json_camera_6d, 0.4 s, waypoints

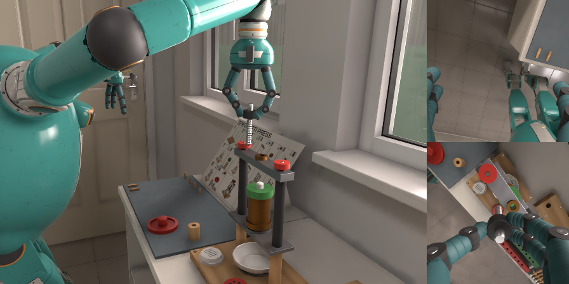R 76 -67 742, -1 97 26, 98 6 -17, 19, tips 0 -19 145, 12 17 146, -12 18 147. L -376 -133 1358, -1 97 26, 57 22 -79, 126, tips 0 75 145, 12 -74 147, -12 -74 147. Base. Camera 521, 1 -96 -27
{"right": {"position": [0.076, -0.067, 0.742], "rotation": [0.184, -0.252, 0.950, 0.983, 0.059, -0.174], "gripper": 0.019, "thumb": [0.000, -0.019, 0.145], "index": [0.012, 0.017, 0.146], "middle": [-0.012, 0.018, 0.147]}, "left": {"position": [-0.376, -0.133, 1.358], "rotation": [0.821, -0.145, 0.552, 0.571, 0.218, -0.792], "gripper": 0.126, "thumb": [0.000, 0.075, 0.145], "index": [0.012, -0.074, 0.147], "middle": [-0.012, -0.074, 0.147]}, "base": [0.000, 0.000, 0.000]}

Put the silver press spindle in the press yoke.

{"right": {"position": [0.102, -0.070, 0.734], "rotation": [0.118, -0.248, 0.961, 0.993, 0.033, -0.113], "gripper": 0.005, "thumb": [0.000, 0.009, 0.131], "index": [0.012, -0.004, 0.136], "middle": [-0.012, -0.007, 0.136]}, "left": {"position": [-0.376, -0.134, 1.358], "rotation": [0.821, -0.145, 0.552, 0.571, 0.218, -0.792], "gripper": 0.126, "thumb": [0.000, 0.075, 0.145], "index": [0.012, -0.074, 0.147], "middle": [-0.012, -0.074, 0.147]}, "base": [0.000, 0.000, 0.000]}
